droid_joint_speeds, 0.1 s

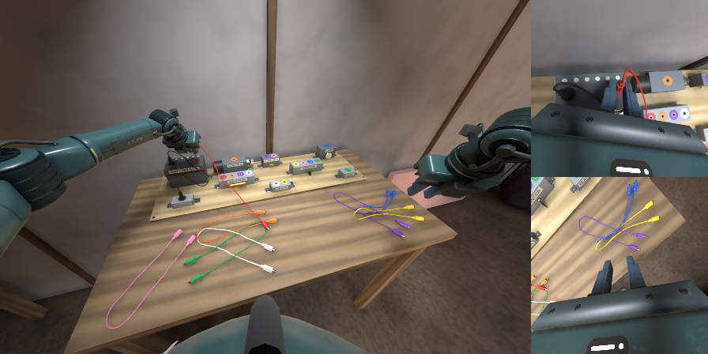R joints 83 82 -71 121 -105 86 -127, 436 -384 214, 41 -11 -91, -26 -97 0, 26. L joints 89 32 -94 53 -105 49 -153, 743 288 161, 64 0 -77, -1 -100 0, 13. Torso joints 392. Base. Head 0 38. Camera 116 0 512, 79 0 -62, 0 -100 0

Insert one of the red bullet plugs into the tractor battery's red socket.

[0.00, 0.00, 0.00, 0.01, 0.00, 0.00, 0.00, 0.77, -0.03, 0.03, -0.01, 0.03, -0.02, -0.04, 0.02, 1.00, 0.000, 0.000, 0.000, 0.00, 0.00, 0.00]
